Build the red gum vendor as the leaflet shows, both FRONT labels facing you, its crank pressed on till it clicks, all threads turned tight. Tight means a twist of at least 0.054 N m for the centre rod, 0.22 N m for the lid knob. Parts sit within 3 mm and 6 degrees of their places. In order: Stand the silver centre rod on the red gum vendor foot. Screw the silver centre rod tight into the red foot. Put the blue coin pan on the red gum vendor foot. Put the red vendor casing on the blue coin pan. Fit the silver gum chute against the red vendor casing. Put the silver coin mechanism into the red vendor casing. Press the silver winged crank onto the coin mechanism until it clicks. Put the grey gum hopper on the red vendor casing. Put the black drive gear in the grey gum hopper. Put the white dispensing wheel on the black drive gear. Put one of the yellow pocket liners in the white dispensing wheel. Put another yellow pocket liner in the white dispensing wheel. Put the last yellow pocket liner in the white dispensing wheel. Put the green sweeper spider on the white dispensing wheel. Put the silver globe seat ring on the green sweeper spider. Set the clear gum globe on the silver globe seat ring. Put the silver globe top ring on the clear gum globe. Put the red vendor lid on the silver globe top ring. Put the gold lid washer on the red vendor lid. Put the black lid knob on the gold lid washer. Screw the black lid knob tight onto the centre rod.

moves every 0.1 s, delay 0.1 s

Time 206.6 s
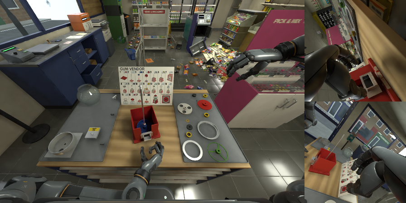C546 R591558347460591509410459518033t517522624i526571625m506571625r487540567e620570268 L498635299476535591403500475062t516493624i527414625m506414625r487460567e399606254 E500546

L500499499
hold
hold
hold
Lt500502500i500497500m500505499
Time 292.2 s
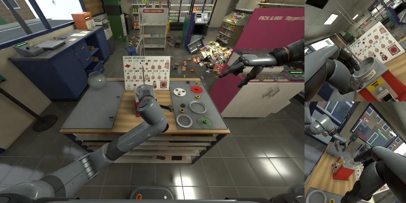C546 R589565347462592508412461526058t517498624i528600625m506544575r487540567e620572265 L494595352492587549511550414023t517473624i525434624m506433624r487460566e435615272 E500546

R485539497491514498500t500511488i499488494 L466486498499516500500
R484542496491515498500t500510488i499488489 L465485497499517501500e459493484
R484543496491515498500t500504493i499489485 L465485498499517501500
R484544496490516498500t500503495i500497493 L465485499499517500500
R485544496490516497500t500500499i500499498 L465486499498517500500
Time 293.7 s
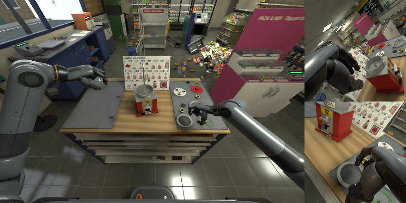C546 R565632340470594484462504592030t517515608i527578609m506544575r487540567e619588241 L438571350531590531431544442023t517473624i525434624m506433624r487460566e390596255 E500546

R498506499499502499500 L468486499498517500500
L468485499498517501500
L467485499498518501500
L467486499498518501500
L472488500498515501500e494472517
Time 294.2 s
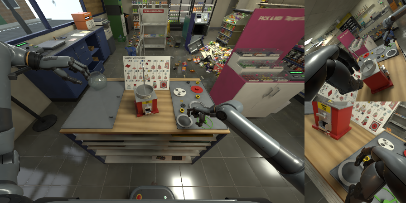C546 R564634340470594483465505593030t517515608i527578609m506544575r487540567e618590241 L420563349538591517415542468023t517473624i525434624m506433624r487460566e387585265 E500546

L478490499499512500500e492472509
L485493499499508500500e494479504
L491496499499504501500e496486503
L496498500500502501500e498493501
L499499500
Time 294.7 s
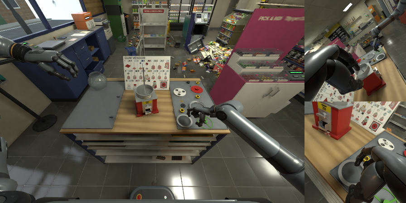C546 R565634340470594483465505593030t517515608i527578609m506544575r487540567e619590241 L411559348540591509410541482023t517473624i525434624m506433624r487460566e384573271 E500546

hold
hold
hold
L500500500 B508500500
B521500500
B534500500
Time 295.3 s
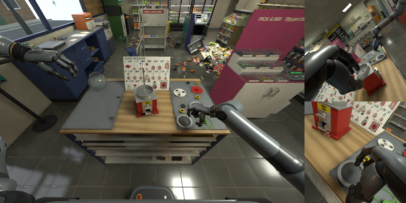C545 R564634341470594484465505593030t517515608i527578609m506544575r487540567e618590242 L411558348540591509410541483023t517473624i525434624m506433624r487460566e384573271 E500546

B546500500
B554500500
L500501503499500500500 B559500501
L500500500 B558500501
B555500501
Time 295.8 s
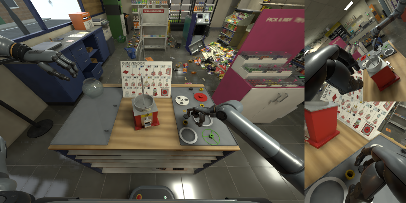C546 R564634340470594483465505593030t517515608i527578609m506544575r487540567e618589237 L411559348540591508410541482023t517473624i525434624m506433624r487460566e384572267 E500546

B547500501
B537500500
R500499497 B524500500
B510500500
hold
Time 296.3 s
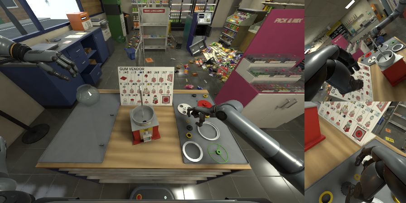C546 R564635340470594483465506593030t517515608i527578609m506544575r487540567e618589239 L411559348540591508410541482023t517473624i525434624m506433624r487460566e384572269 E500546

hold
hold
hold
hold
R499513501
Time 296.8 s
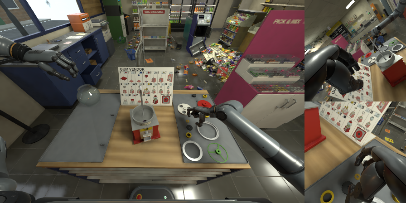C546 R564634340470594483465505593030t517515608i527578609m506544575r487540567e618590241 L411559348540591508410541482023t517473624i525434624m506433624r487460566e384572271 E500546

R499522499
R500516498500500500500
hold
hold
hold
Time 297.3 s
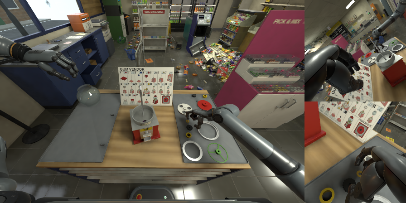C546 R564641340470594483465506593030t517515608i527578609m506544575r487540567e617592241 L411559348540591508410541483023t517473624i525434624m506433624r487460566e384572271 E500546

R500507499
R501514498
R501522497
R501528497
R501527499
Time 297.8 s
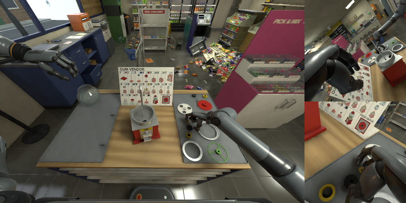C546 R565648339470594483465506593030t517515608i527578609m506544575r487540567e616593240 L411559348540591508410541483023t517473624i525434624m506433624r487460566e384572271 E500546

R500521500
R500512500
R501507499500500500500
hold
hold
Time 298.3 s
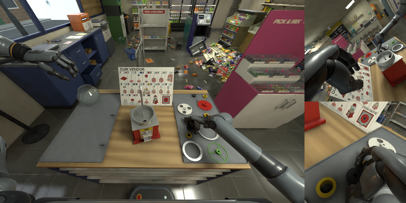C546 R565656339470594483464505593029t517515608i527578608m506544575r487540567e614597240 L411559348540591508410541483023t517473624i525434624m506433624r487460566e384572271 E500546

hold
Rt500503500i500498501
Rt500505500i500495501
hold
Rt500504500
Rt500503500i500495500
R501503498i500495500
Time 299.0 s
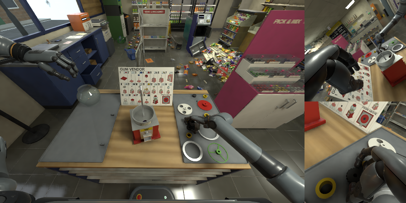C546 R565656340470594484465505593024t517519608i527575609m506544575r487540567e614597240 L411559348540591508410541483023t517473624i525434624m506433624r487460566e384572271 E500546

Rt500502500i500495500
Rt500502500i500495500
Rt500502500i500495500
Rt500499500i500500501
Rt500500499i500499500m500500499r500500499
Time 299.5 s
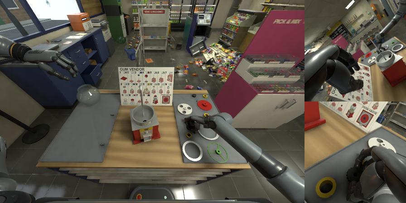C546 R565656340470594483465505593019t518522608i526570609m506544575r487540567e614597240 L411559348540591508410541483023t517473624i525434624m506433624r487460566e384572271 E500546

Rt500503499i500497499m500500497r500500497
hold
Rt500504499i499495499m500500497r500500497
Rm500500497r500500497
Rm500500497r500500497
Rt501504500m500500497r500500497
Rm500500497r500500497
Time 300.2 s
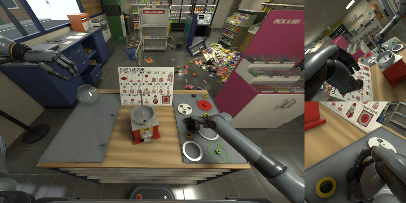C546 R565656339470594483465505593018t517523607i526570608m506544569r487540561e614597240 L411559348540591508410541483023t517473624i525434624m506433624r487460566e384572271 E500546

R501499499
R500495499m500500497r500501498
R500487499t500503499m500500497
R500479500t500501499i500498499r500502499
R500480500m500500501r500501501
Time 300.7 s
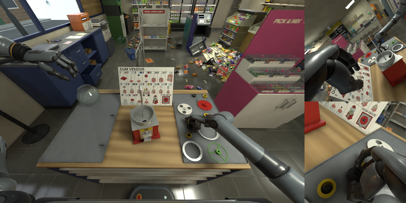C546 R565652339470594483465506593017t517523608i526569609m506544565r487541558e614596240 L411559348540591508410541483023t517473624i525434624m506433624r487460566e384572271 E500546

R500484500m500500503r500500502
R500492500
hold
hold
hold
R498496501
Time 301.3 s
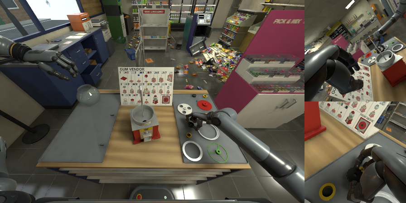C546 R565647339470594483465506593018t517523607i526570609m506544568r487542560e616593240 L411559348540591508410541483023t517473624i525434624m506433624r487460566e384572271 E500546

R494490502500499501500t501501500m500500501r500500501
R489483504500498502500
R484476505500497503500
R478467507501496503500
R475462507501495503500
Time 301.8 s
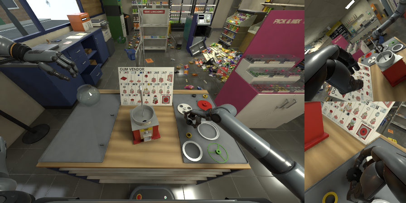C546 R560639341468593482462505592018t518523608i526570608m506544568r487542561e616593243 L411559348540591508410541483023t517473624i525434624m506433624r487460566e384572271 E500546

R473460506500495504500
R472459506500495504500
R473458505500494503500
R474458503500494502500
R474459501500494501500
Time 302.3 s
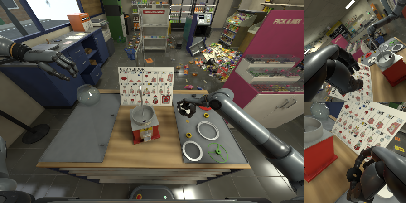C546 R545617344464591480453501588018t518523608i526570608m506544568r487542561e615590255 L411559348540591508410541483023t517473624i525434624m506433624r487460566e384572271 E500546

R474458500500494501500
R473456499500493500500
R473456498500493499500
R474456497500493499500
R474456496500493498500
